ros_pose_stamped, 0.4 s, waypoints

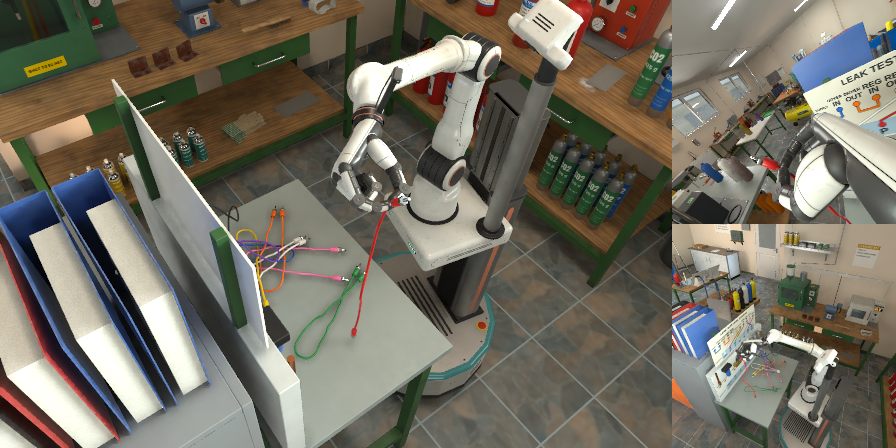R 466 391 659, -20 90 -38, 98 22 1, 0, tips 24 55 154, 27 73 156, 9 64 89, -14 61 79, -31 59 72. Base. Camera 831 953 1409, -26 -58 -77, -92 39 1
pose: {position: {x: 0.4656, y: 0.3910, z: 0.6588}, orientation: {x: -0.517, y: -0.648, z: -0.351, w: 0.434}}
gripper: {position: 0.0000}
thumb: {thumb_x: 0.0245, thumb_y: 0.0552, thumb_z: 0.1539}
index: {index_x: 0.0271, index_y: 0.0727, index_z: 0.1563}
middle: {middle_x: 0.0095, middle_y: 0.0643, middle_z: 0.0890}
ring: {ring_x: -0.0142, ring_y: 0.0611, ring_z: 0.0794}
little: {little_x: -0.0312, little_y: 0.0593, little_z: 0.0722}
base: {forward: 0.0000, left: 0.0000, turn_left: 0.000}

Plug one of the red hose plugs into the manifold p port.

pose: {position: {x: 0.4656, y: 0.3910, z: 0.6589}, orientation: {x: -0.518, y: -0.649, z: -0.351, w: 0.434}}
gripper: {position: 0.0002}
thumb: {thumb_x: 0.0261, thumb_y: 0.0691, thumb_z: 0.1468}
index: {index_x: 0.0297, index_y: 0.0591, index_z: 0.1476}
middle: {middle_x: 0.0094, middle_y: 0.0644, middle_z: 0.0890}
ring: {ring_x: -0.0144, ring_y: 0.0615, ring_z: 0.0790}
little: {little_x: -0.0304, little_y: 0.0589, little_z: 0.0721}
base: {forward: 0.0001, left: 0.0001, turn_left: 0.000}
